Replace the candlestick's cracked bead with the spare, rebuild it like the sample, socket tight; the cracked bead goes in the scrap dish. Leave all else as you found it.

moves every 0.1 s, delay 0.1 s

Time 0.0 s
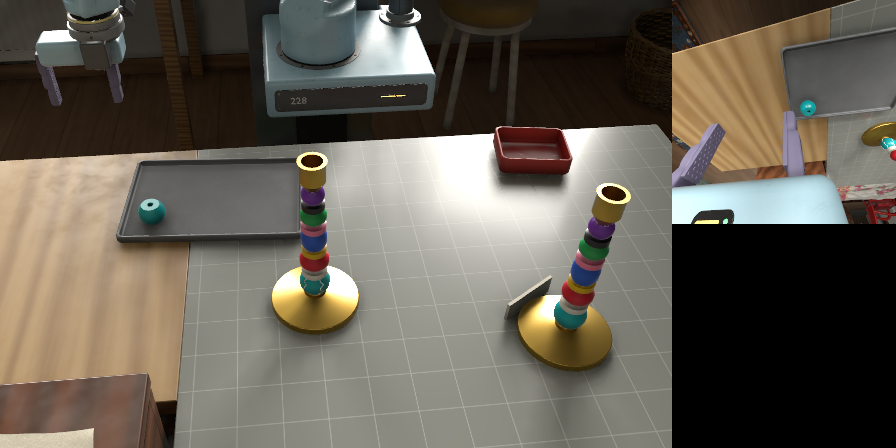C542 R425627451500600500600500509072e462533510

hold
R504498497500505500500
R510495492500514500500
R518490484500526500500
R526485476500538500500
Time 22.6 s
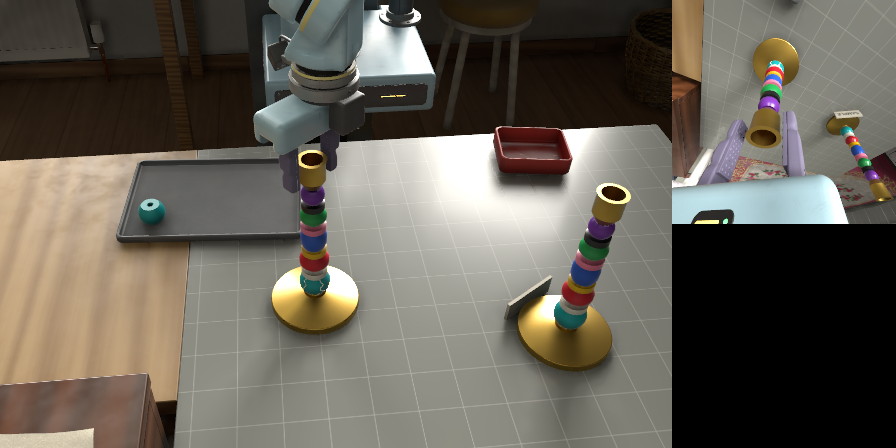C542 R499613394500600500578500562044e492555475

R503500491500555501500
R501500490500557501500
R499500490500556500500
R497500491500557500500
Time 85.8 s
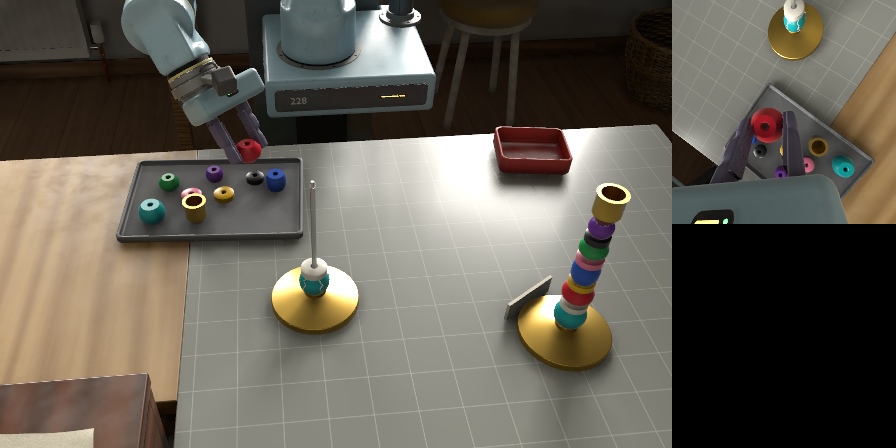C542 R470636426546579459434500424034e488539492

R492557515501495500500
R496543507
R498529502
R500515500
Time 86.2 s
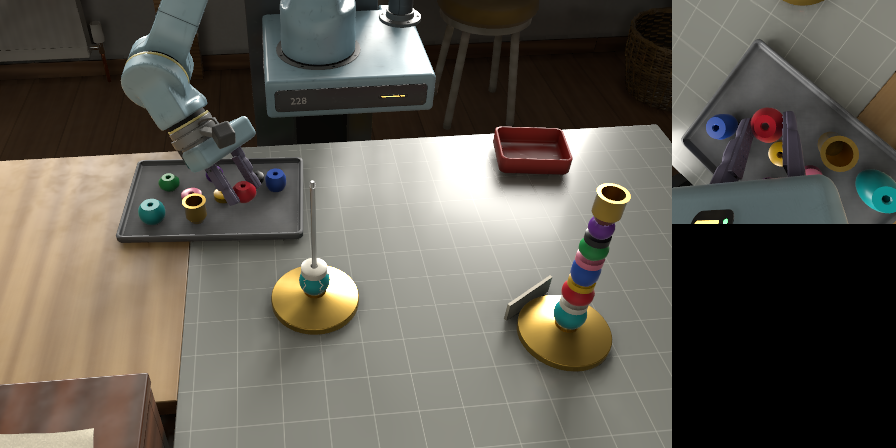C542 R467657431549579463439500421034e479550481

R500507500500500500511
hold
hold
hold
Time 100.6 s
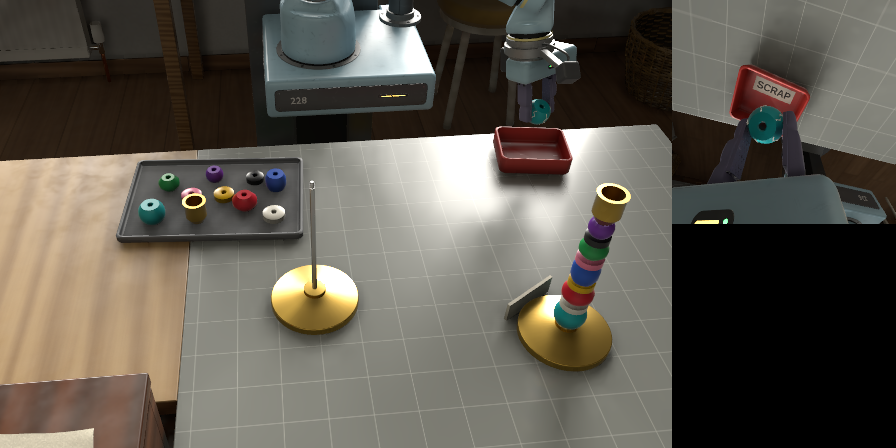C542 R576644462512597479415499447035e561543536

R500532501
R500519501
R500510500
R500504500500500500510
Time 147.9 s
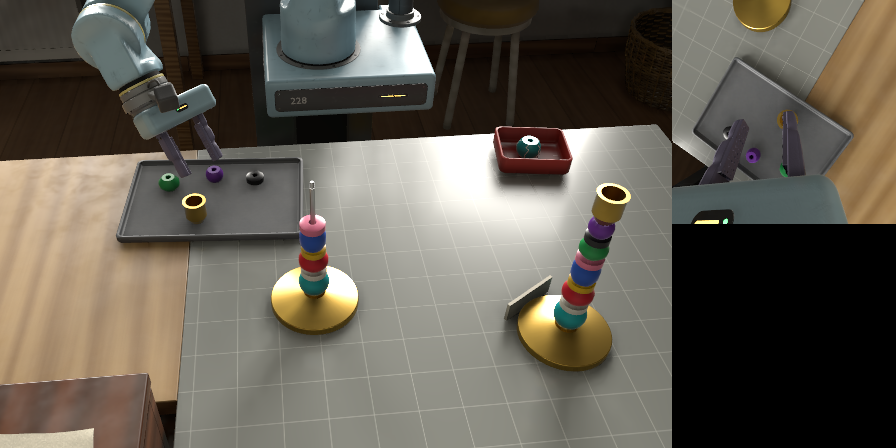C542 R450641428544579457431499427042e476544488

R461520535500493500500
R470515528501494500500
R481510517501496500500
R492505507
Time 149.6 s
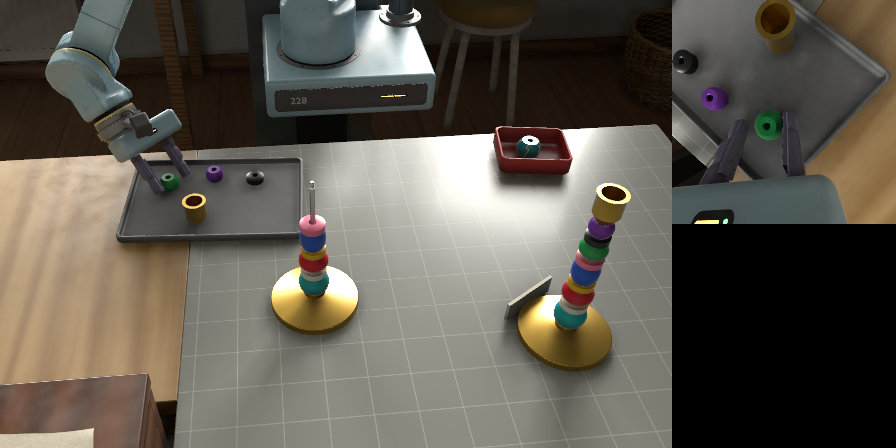C542 R438660442549579462439500421042e457555484

R500500500500500500460
R500500500500500500460
R500500500500500500466
hold
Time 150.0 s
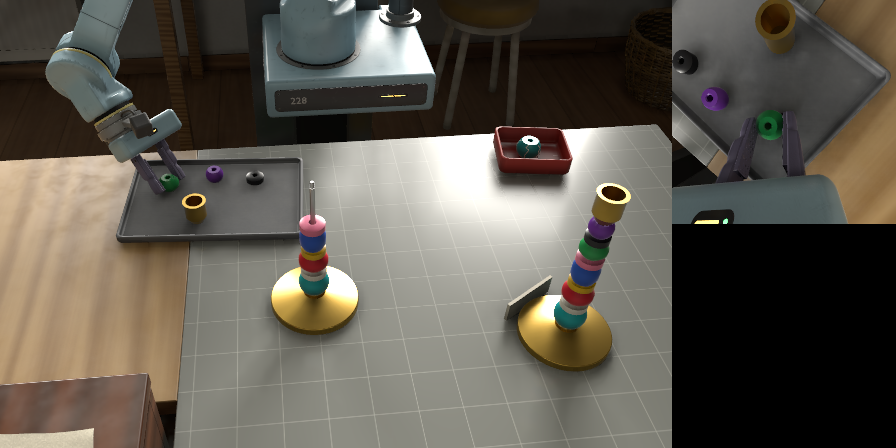C542 R438660442549579462439500421029e457555484

hold
hold
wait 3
R500490500
R502479498
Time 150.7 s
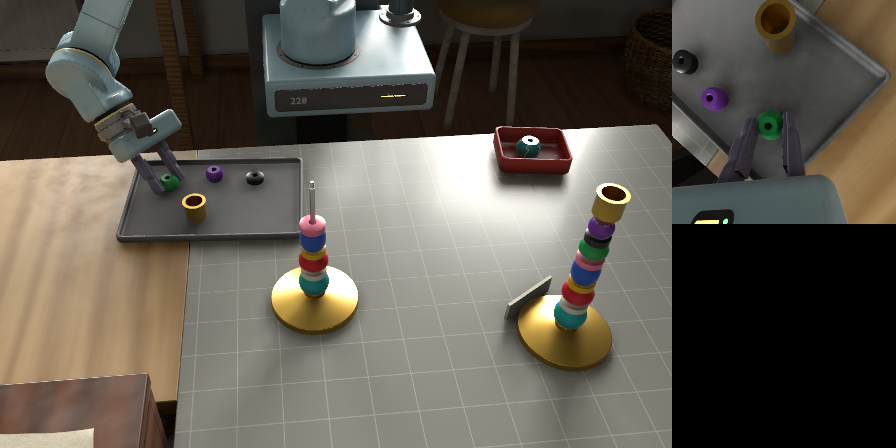C542 R438660442549579462439500421029e457555484

R511468490500502500500
R521462480500504500500
R531462471501506500500
R537466465500507500500
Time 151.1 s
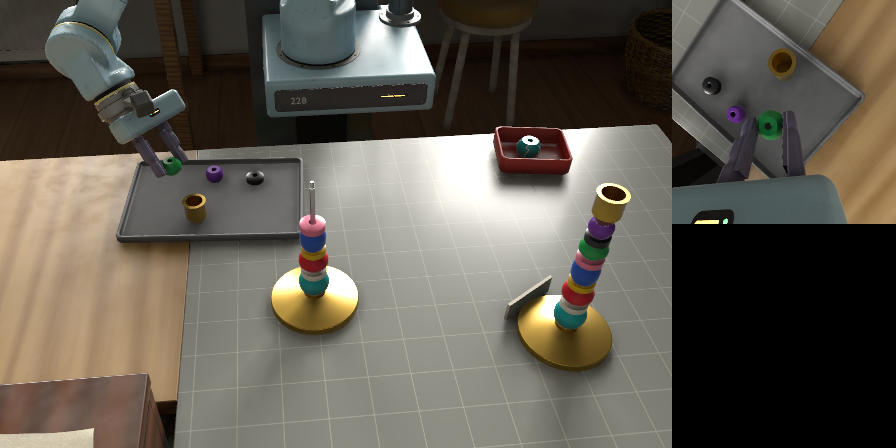C542 R442648438548579461437500423029e465548488

R541469462500508500500
R540469463500508500500
R540469462500508500500e538492502
R539470463500508500500
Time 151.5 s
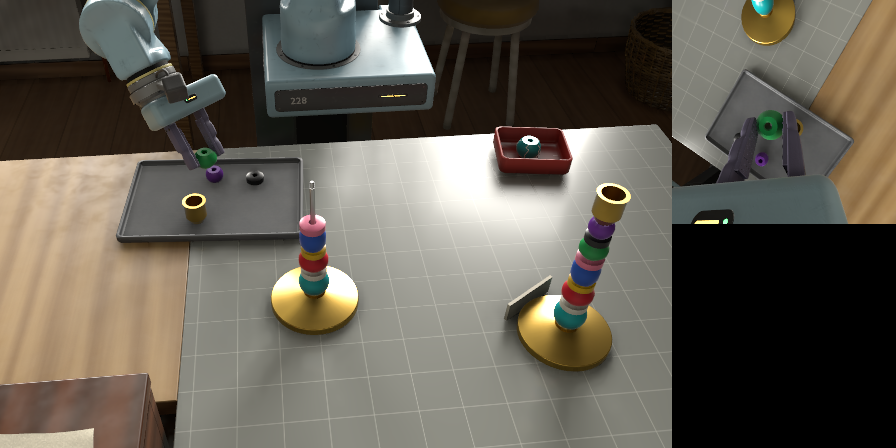C542 R459633422543579456428500430029e481541490

R540469462499508500500
R539468462499508500500
R538470464500507500500
R536473467500507500500
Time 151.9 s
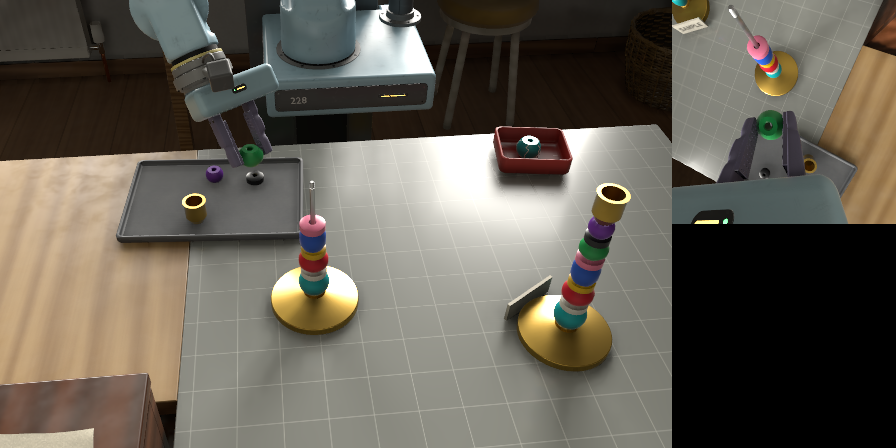C542 R476619405537579451420500439029e496540490

R528479474499506500500
R517486483
R507493492500501500500
hold
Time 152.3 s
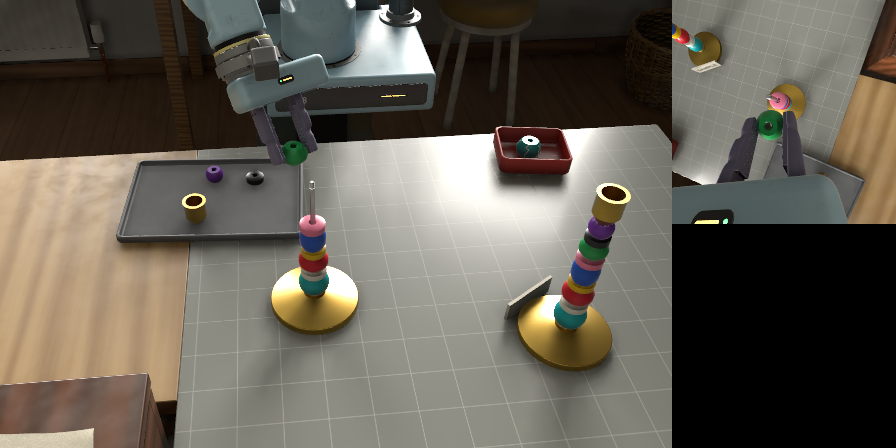C542 R488610394533579448416500446029e504541489

hold
hold
hold
R504501495
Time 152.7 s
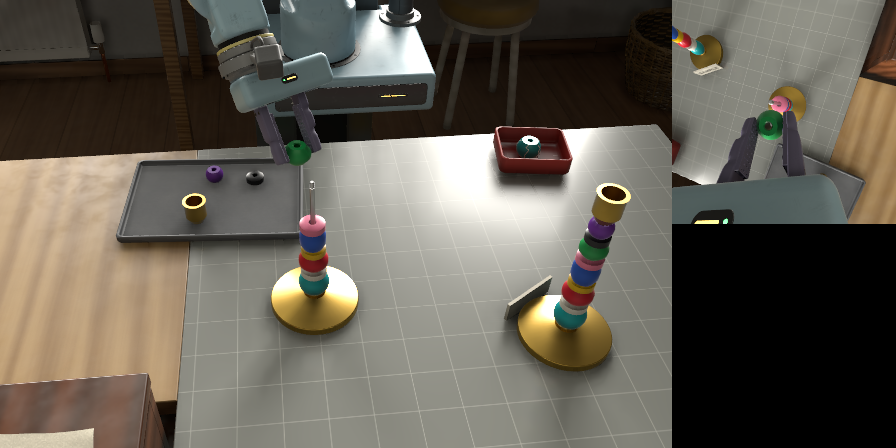C542 R489610393533579448416500446029e505542489

R508501490499501500500
R509503489
R508502491
R505504494
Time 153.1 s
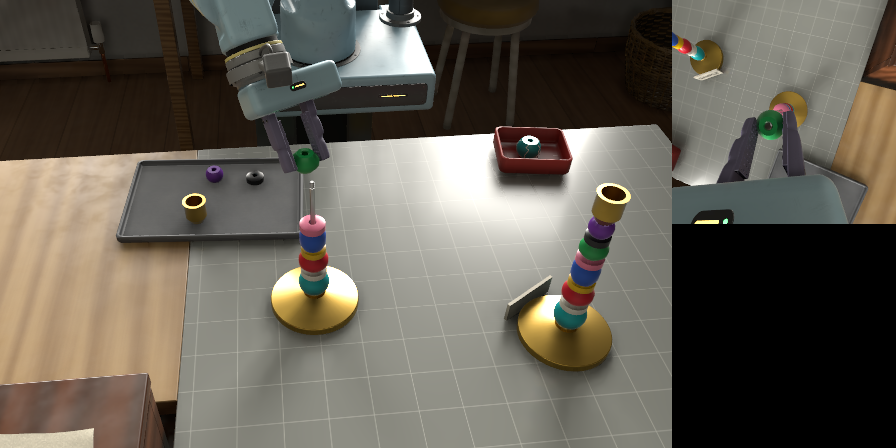C542 R491610390533579448415500447029e506543487

R502505497
R500507499
R500511500
R500518500
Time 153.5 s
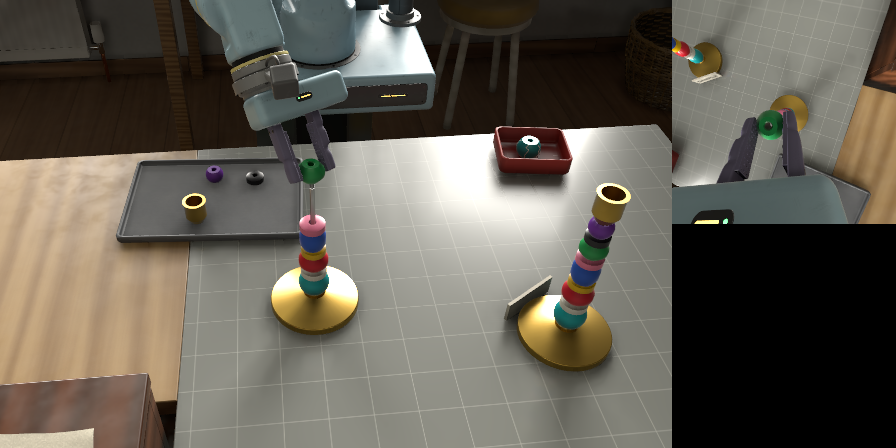C542 R492613388533579447415500447029e506545485

R500525500
R500529500
R499527500
R499519500
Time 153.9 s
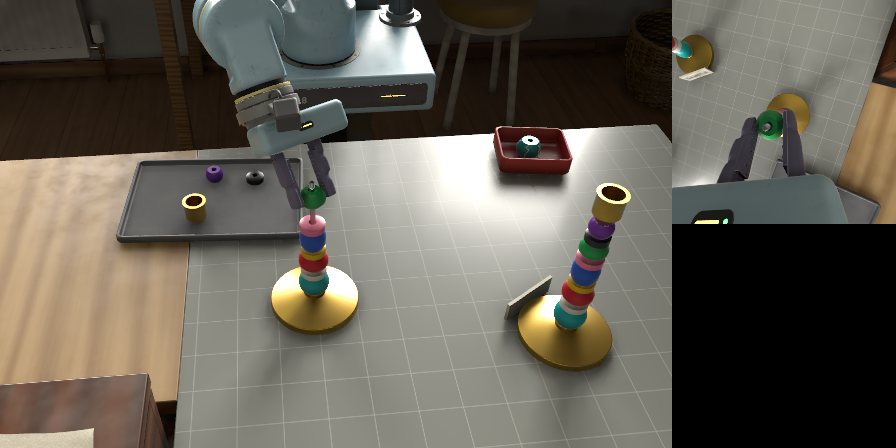C542 R492622388533579447415500447029e506548482

R500510500500500500511
hold
hold
R500501500
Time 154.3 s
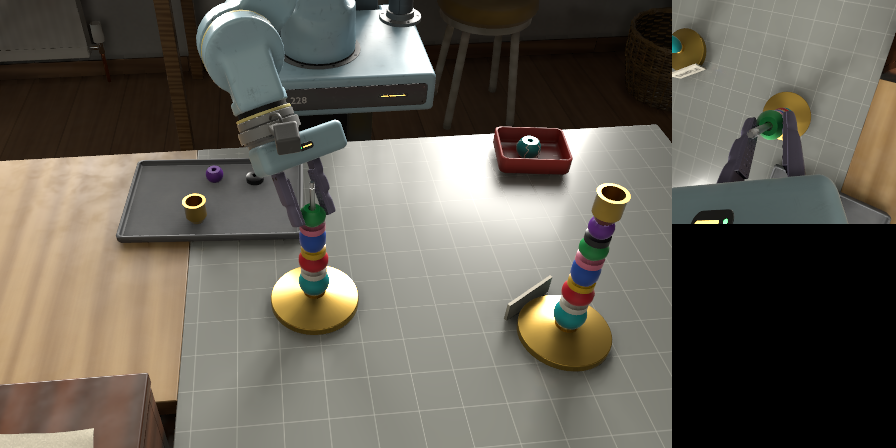C542 R492628388533578447415500447029e506550480

hold
hold
hold
hold
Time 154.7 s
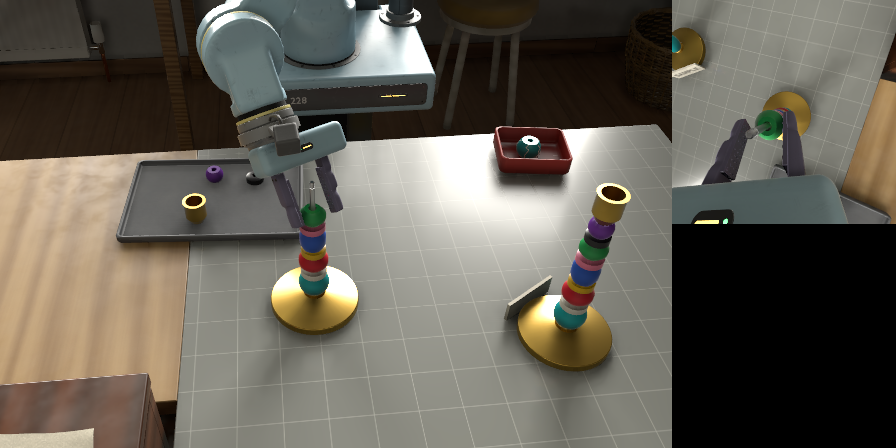C542 R492628388533579447415500447040e506550480

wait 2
R495492504
R490485510
R485485522500498500500
R483491532501496500497
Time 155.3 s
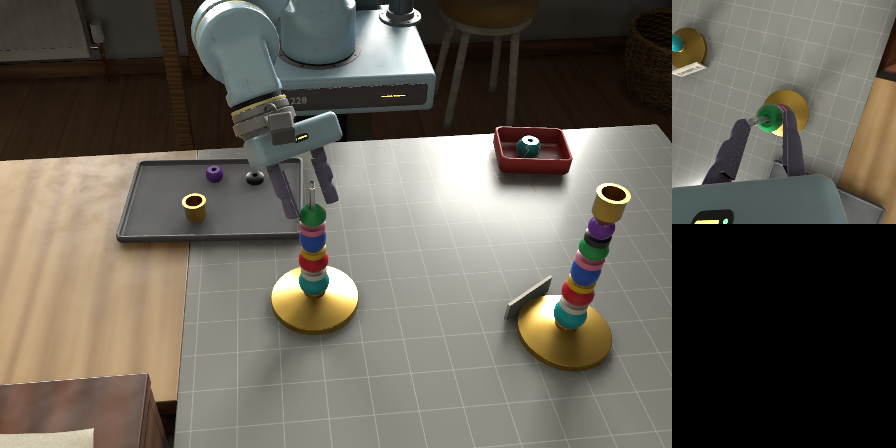C542 R490625390533578447415500447040e505547482

R480506543501494500500
R480522549500491500500e481487513
R479529553500490500500e479492509
R479530553500490499500
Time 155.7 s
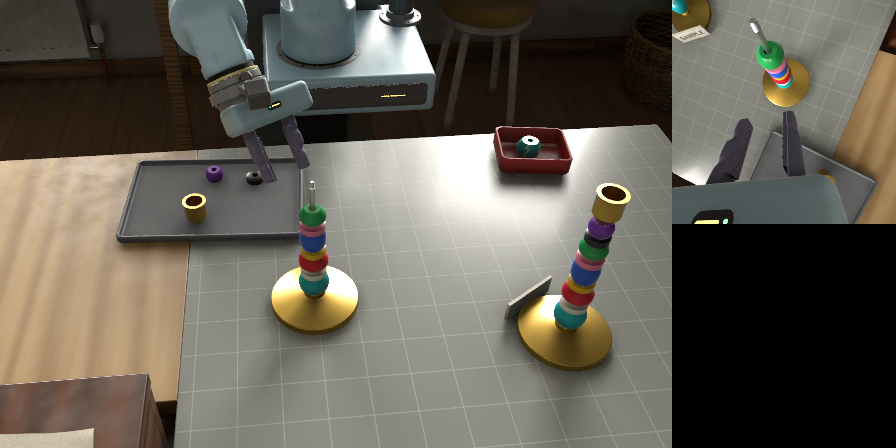C542 R482627407537579451421500439037e498540490

R479529553500490500500
R478530553501490500500
R479529553501490500500
R480528549501491500500
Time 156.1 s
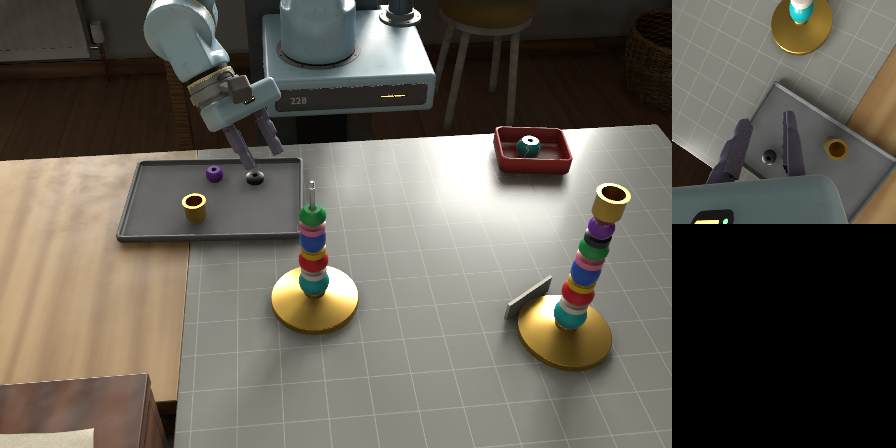C542 R474639431544579457430499428037e487538493

R485521537500493500500
R491514523500495500500
R495507512
hold
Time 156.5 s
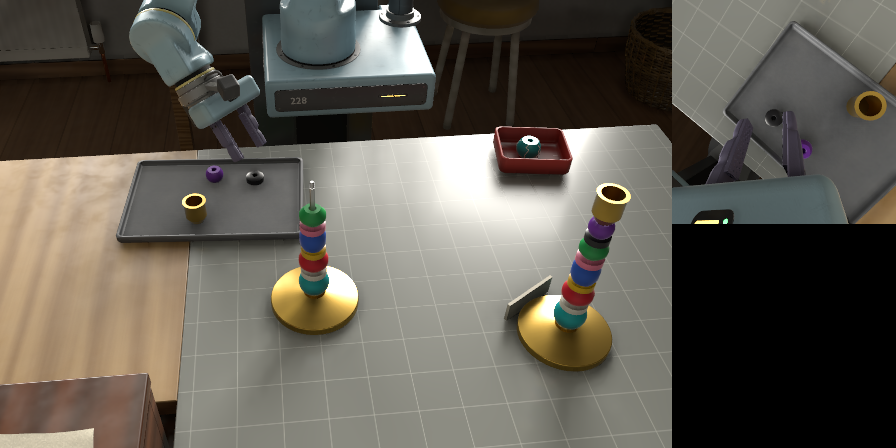C542 R467649447548579461439499421037e478540492

hold
hold
hold
R504510497
R508520495501500499500
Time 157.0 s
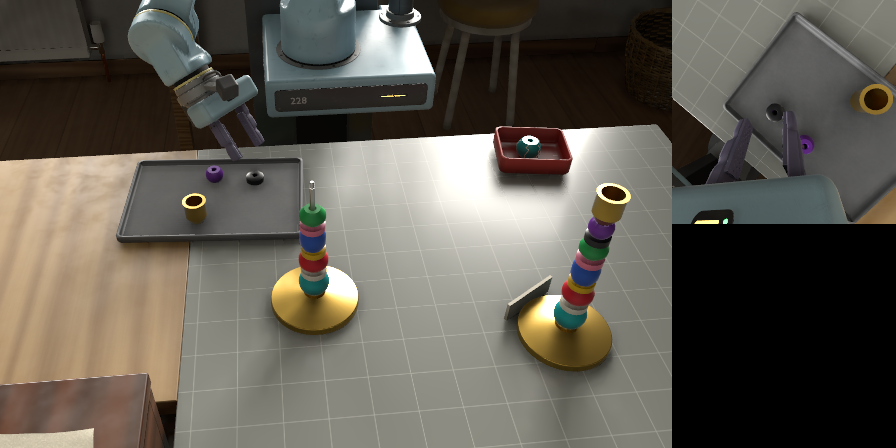C542 R467649448549579462439500421037e477540492

R507524496
R503522499500500500500
R502515501
R501507502
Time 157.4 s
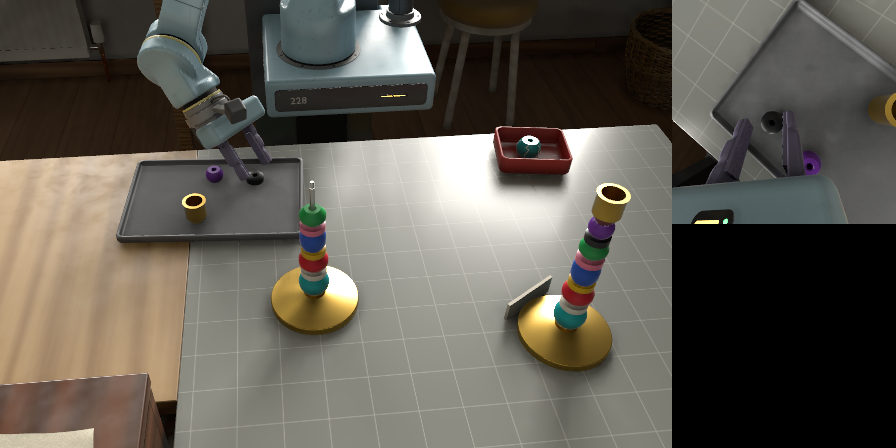C542 R469658447549579463439501421037e476546486

R501502502
hold
R500500500
R500500500500500500463
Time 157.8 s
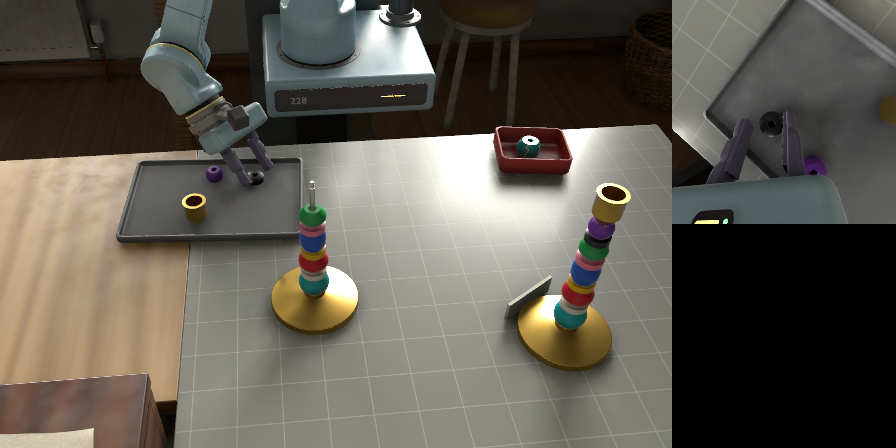C542 R470660447549579463439500421037e476547485

hold
R500500500
hold
hold
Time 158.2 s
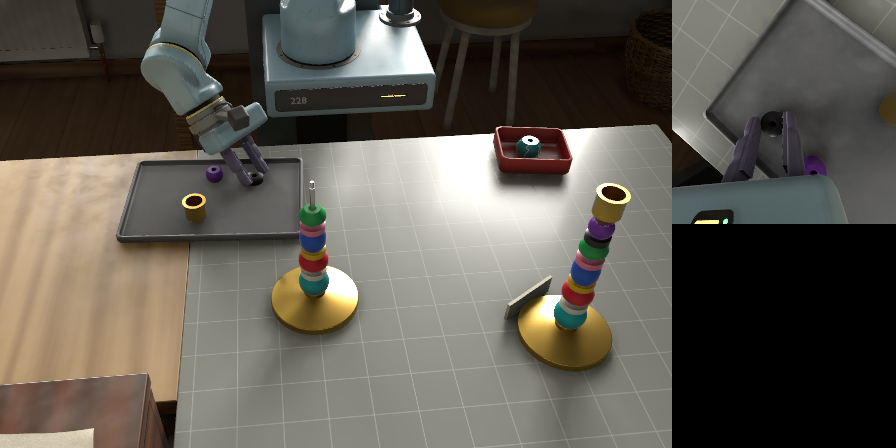C542 R470660447549579463439500421025e476547485

hold
hold
hold
R500490500
R501479497
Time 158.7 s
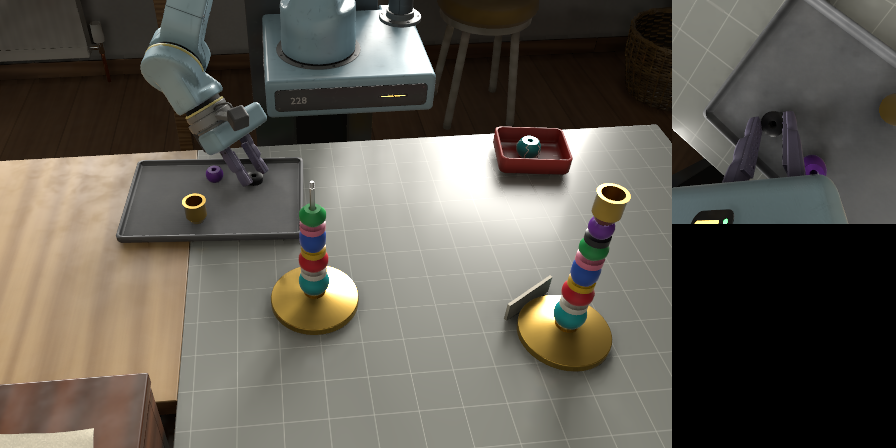C542 R470660447549579463439500421025e476547485

R505466486500502500500
R510458472500505500500
R516457460500507500500
R518461453500509500500
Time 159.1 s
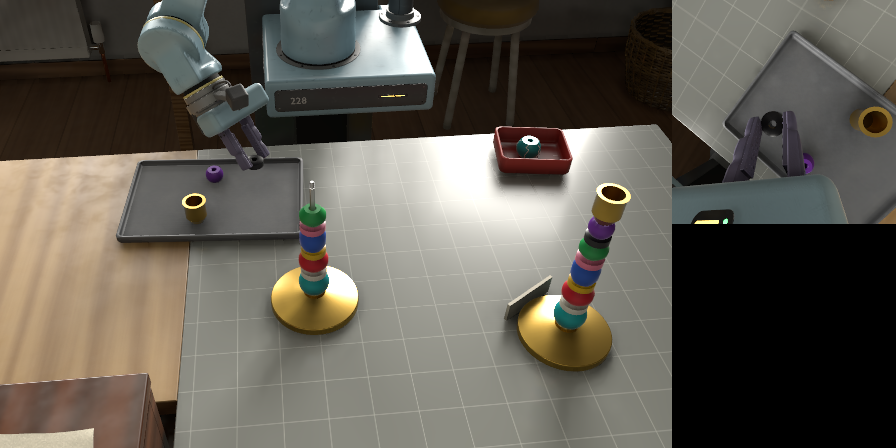C542 R472647441548579461436501423025e482539492

R518464451500510500500
R518462450499510500500
R519462450499509500500
R519464451500509500500
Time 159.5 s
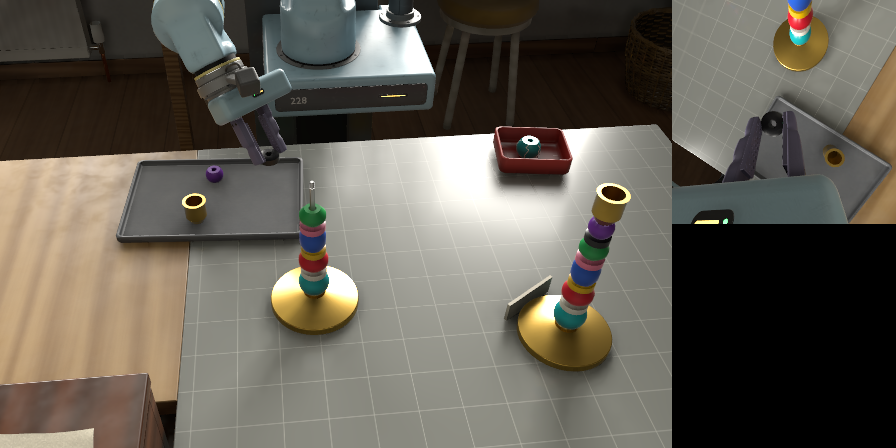C542 R479630420542579455426501433025e493537494

R518465452500509500500
R517466455500509500500
R512475466499507500500
R508484478499504500500
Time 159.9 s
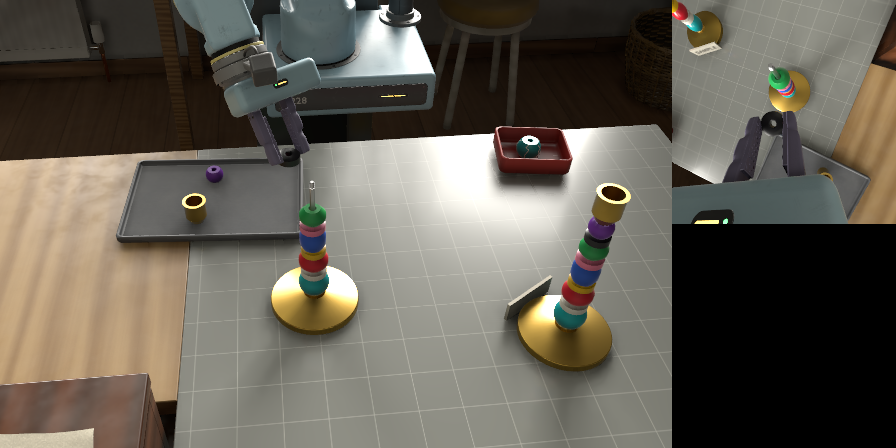C542 R487614399536579450418501443025e502540491

R503493489500502500500
R501498497500501500500
hold
hold
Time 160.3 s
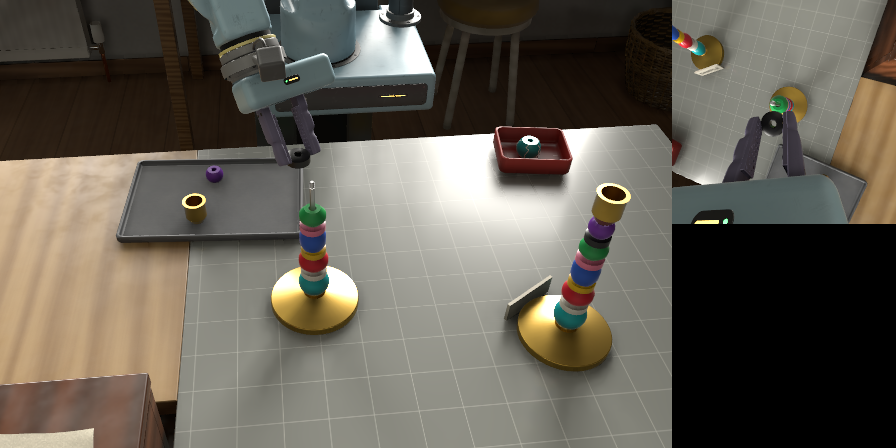C542 R489610393533579448416501446025e504541489

R504500495
R508501490
R509503489
R507503491
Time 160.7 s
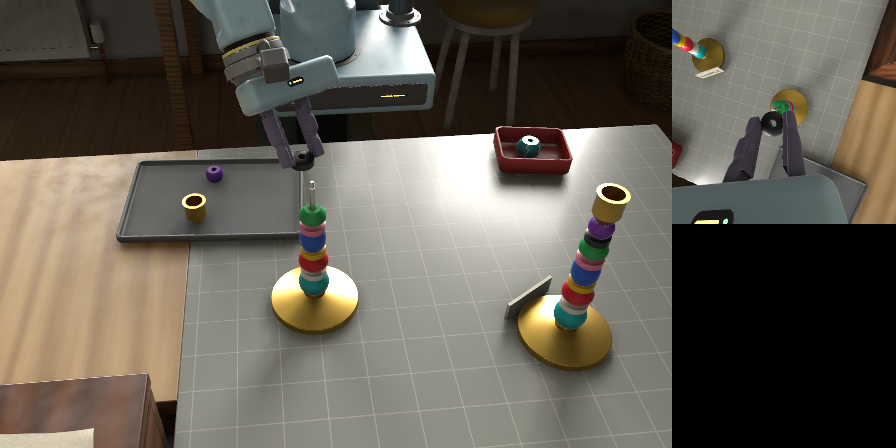C542 R491610391533579448416501446025e505542488

R504503495
R502505498
R500508500
R499511500
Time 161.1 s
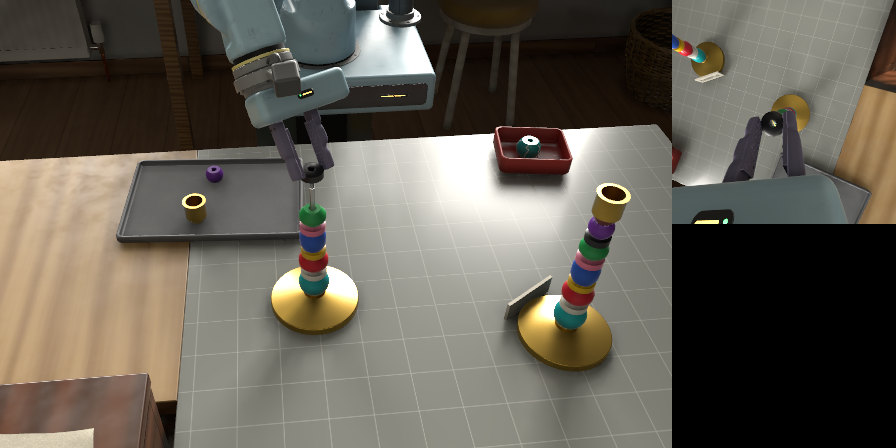C542 R493612388533579448416500446025e506544486

R500520500
R500528500
R499522500
R500510500500500501511e504505496
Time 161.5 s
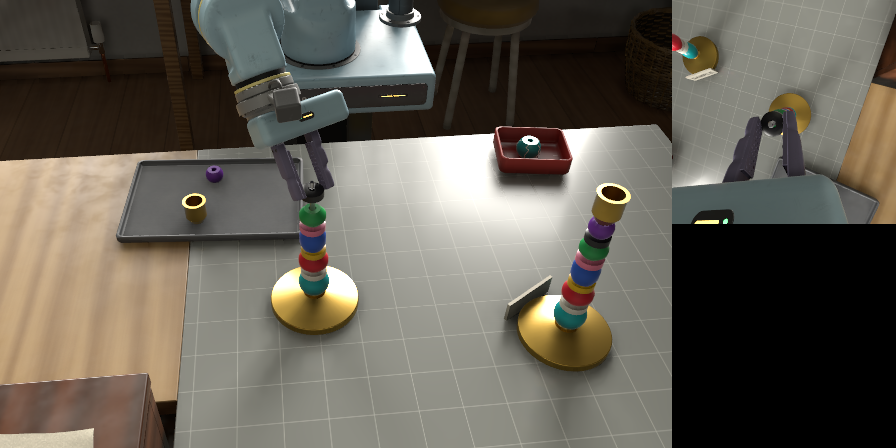C542 R493620388533579448416501446025e505547483

hold
R500501500500500500500
hold
hold
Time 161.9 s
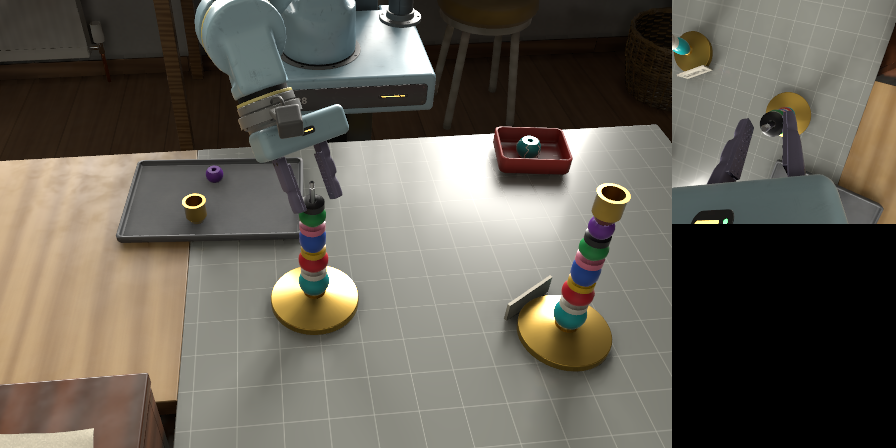C542 R493623388533579448416500446036e506548482

hold
R496493504
R491486509
R484484519500499500500
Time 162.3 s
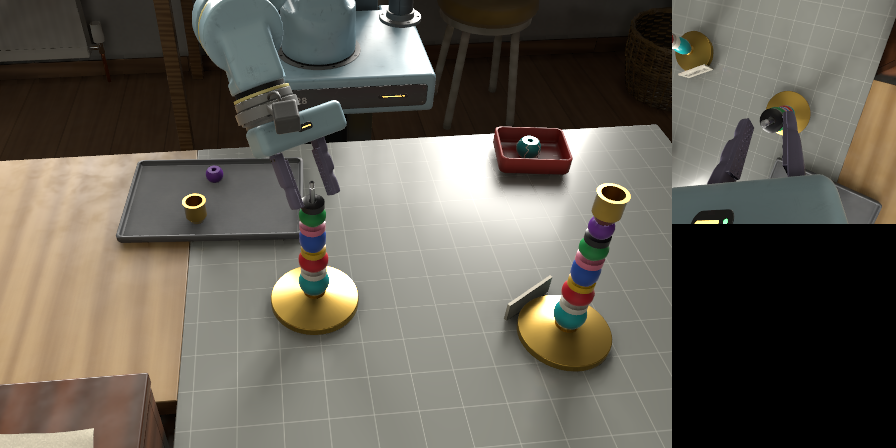C542 R492621389533579448416500446036e506547483

R480489528500497500500
R475504536500495500500
R472520541500493500500
R470528543500492500500
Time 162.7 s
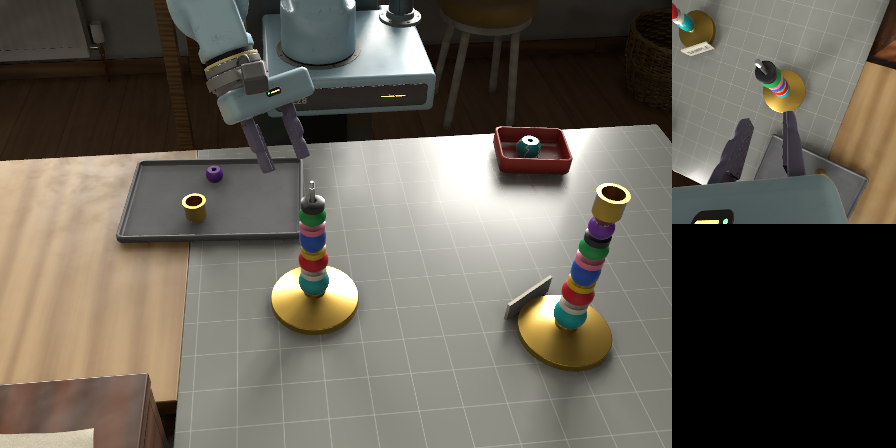C542 R482620403536579450419500442036e500540490

R469528544500492500500
R469528544501492500500
R469529544501491500500
R470529544500491500500
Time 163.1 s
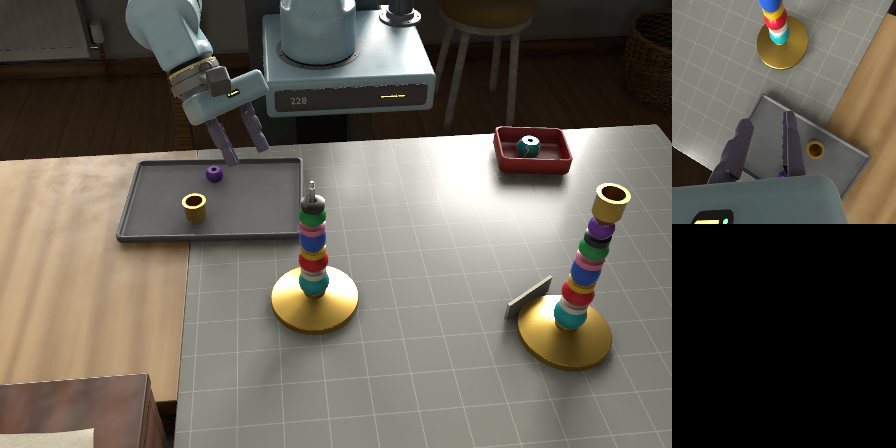C542 R469632422542579455426500432036e488538493

R469529545500492500500
R470527543501492500500
R473525539501492500500
R479519530500494500500
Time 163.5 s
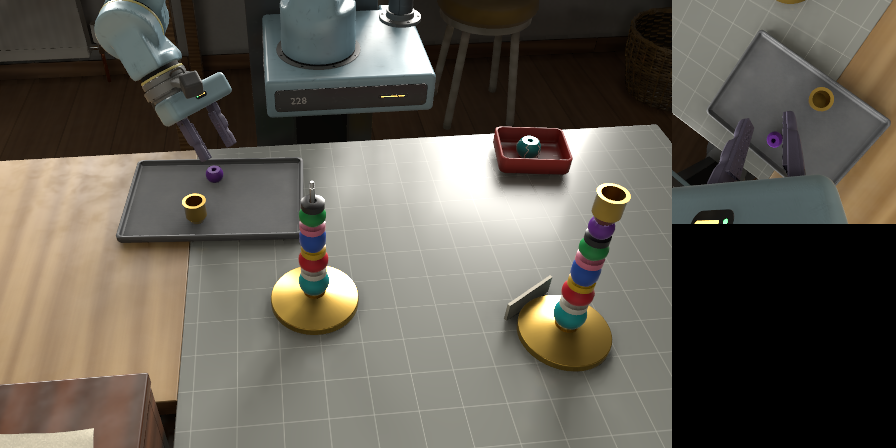C542 R456644442547579460436500424036e475540493

R486513520500497500500
R494506509
hold
R500500500
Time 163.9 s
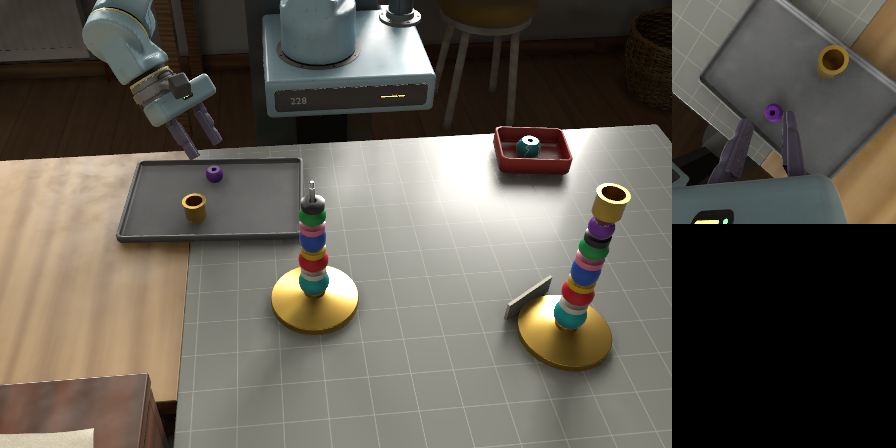C542 R451649449549579462439500421036e467543492

hold
R501501499
R505509497500499500500
R508519496
R507523497
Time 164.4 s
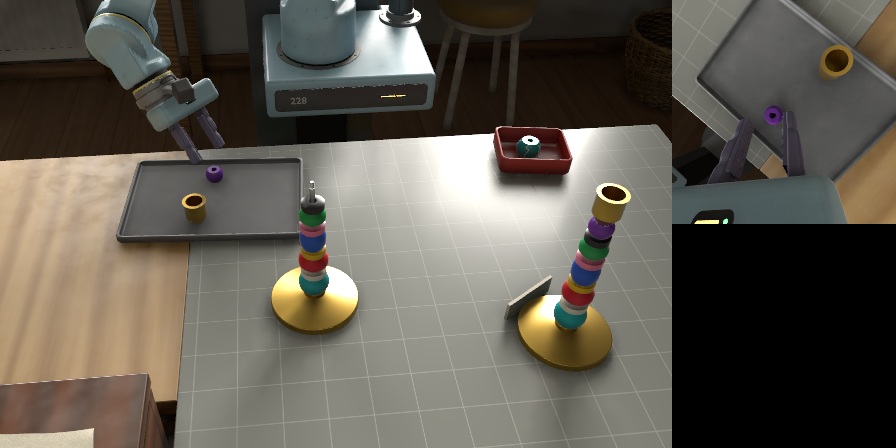C542 R452652448549579463439500420036e467544491

R504522500
R502515501
R501507501
R501502501
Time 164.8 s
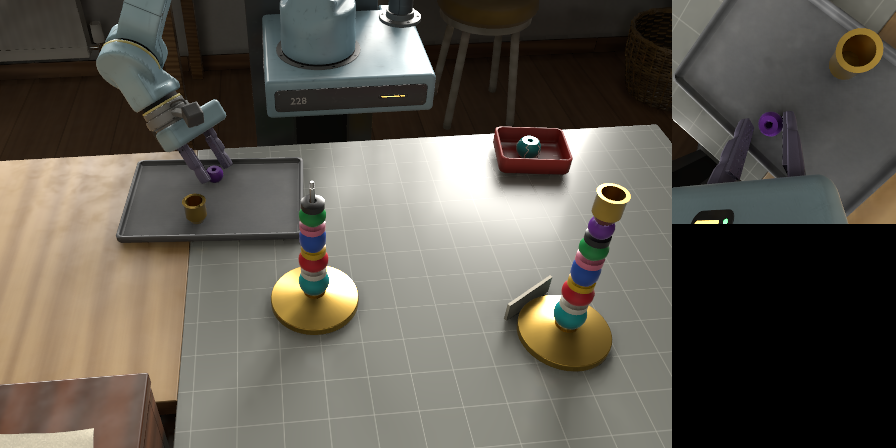C542 R454660448549579463439500420036e466549486

hold
hold
R500500500501500500464
hold
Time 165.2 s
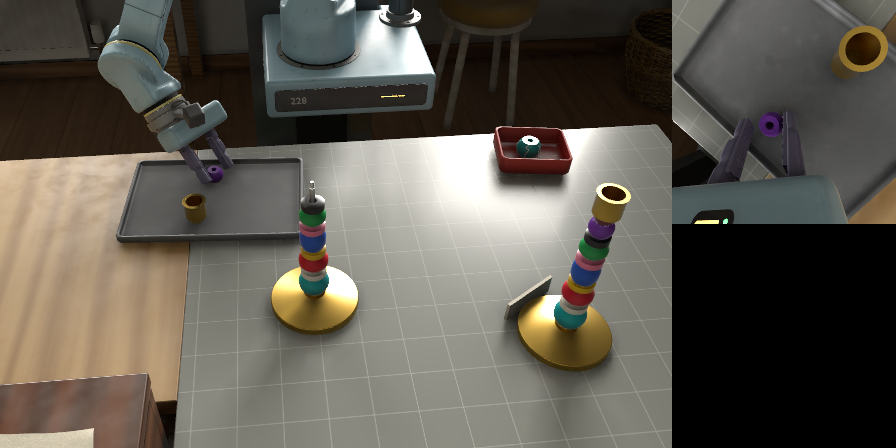C542 R454660448549579463439500420036e465549486

hold
hold
hold
hold
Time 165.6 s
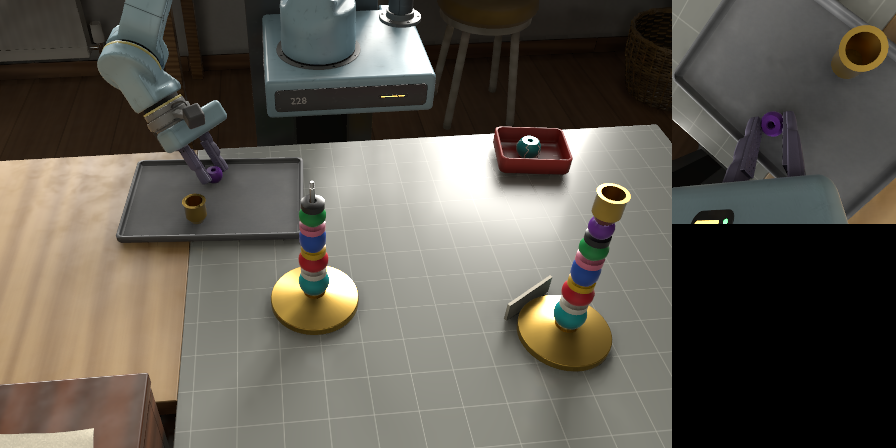C542 R454660448549579463439500420024e466549486

hold
hold
R500492500
R501481498
R507469490499502500500
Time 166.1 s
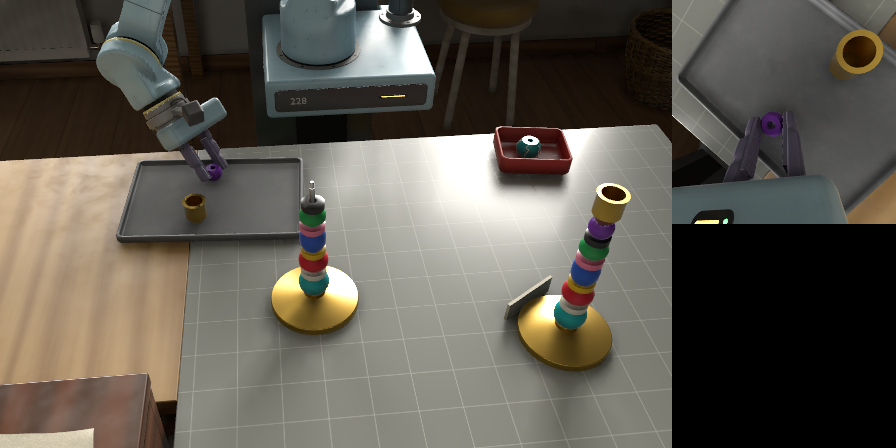C542 R454658448549579463439501421024e466548487

R514462479500504500500
R521461468500506500500
R526466461500507500500
R528469458500508500500
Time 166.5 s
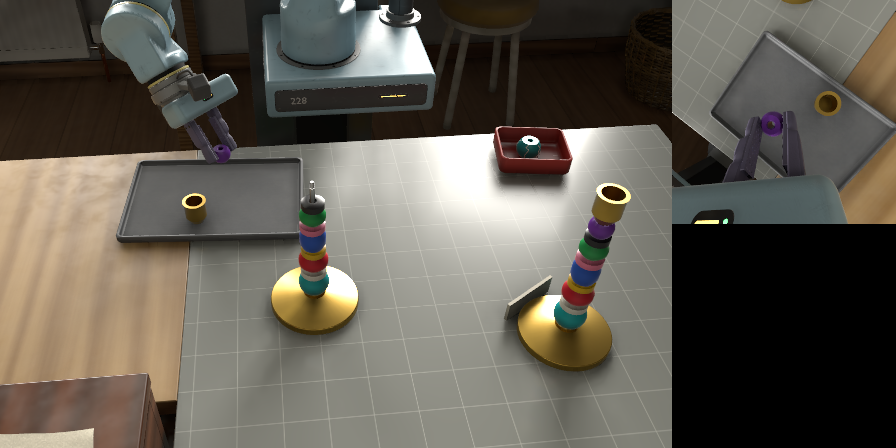C542 R461642437546579460434500425024e476540492

R528469457500508500500
R529468456499508500500
R528469458499508500500
R528468458500508500500
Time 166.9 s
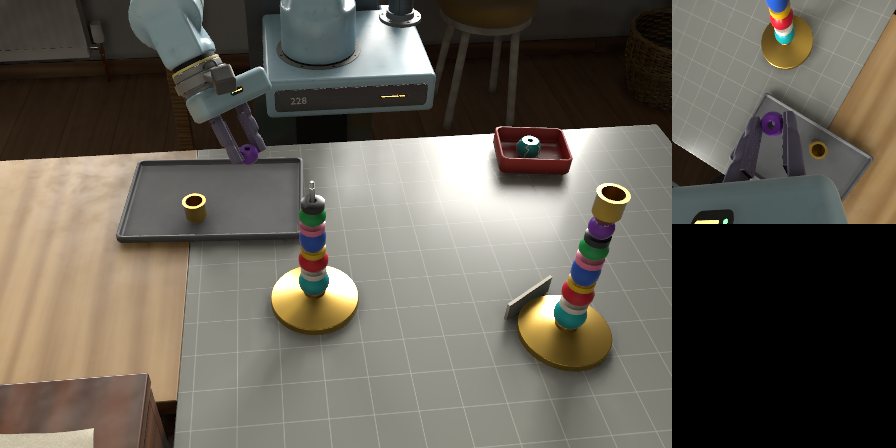C542 R473628418541579455426500433024e488537493

R527469458500508500500e527504495
R527470458499508500500
R526472462499507500500
R519478471500505500500
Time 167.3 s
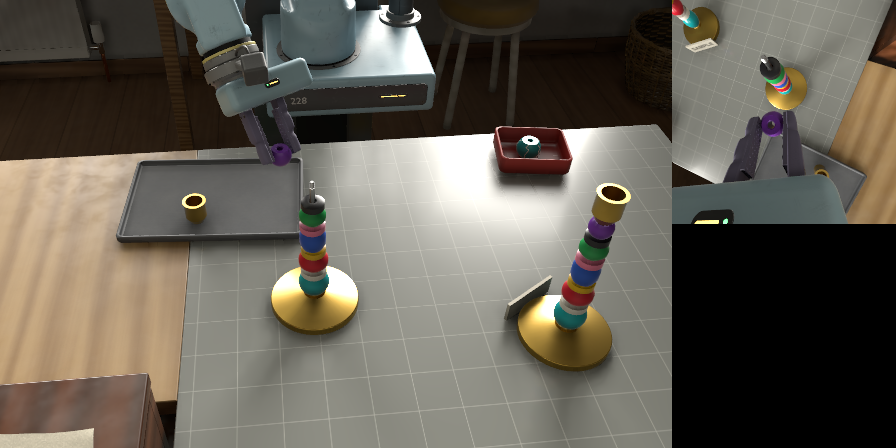C542 R485615400535579450418500442024e500539491

R511487482500503500500
R505494491
hold
hold
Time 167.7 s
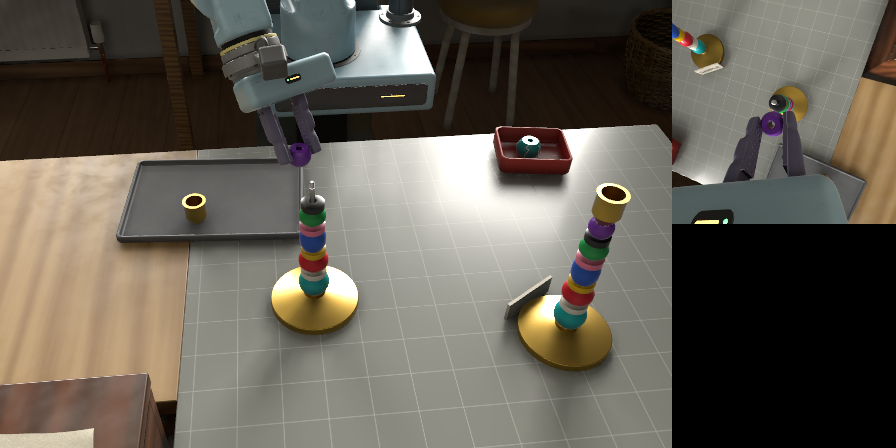C542 R490610393533579449416500445024e504541489

hold
R500500501500501500500
R500500500
R504499495
R507500490
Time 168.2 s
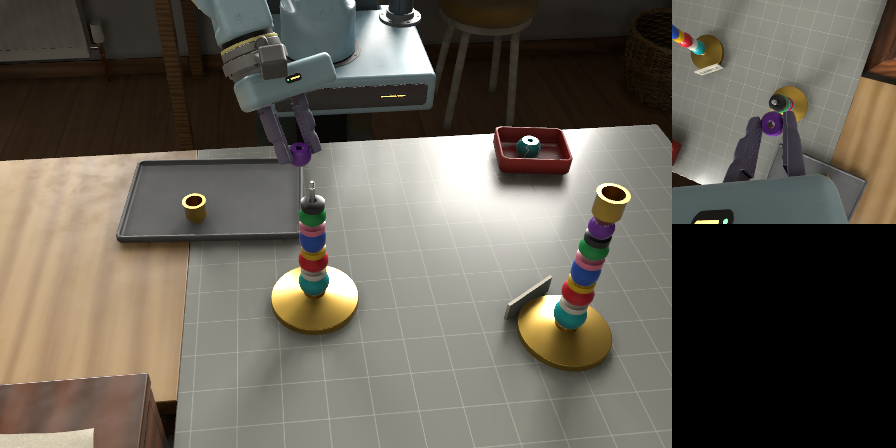C542 R490610393533579448416500446024e504541489

R508502489500501500500
R506503490
R504503494
R502505497
